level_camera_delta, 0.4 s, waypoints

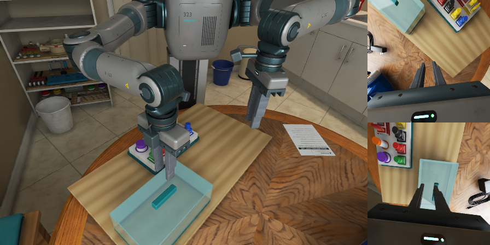R -38 466 388, 0 100 2, 73 1 -68, 32. L 214 384 512, 0 100 0, -17 0 99, 24. Camera 1382, 2 61 79, 100 -3 0

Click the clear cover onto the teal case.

R503522455498496501500 L500500500
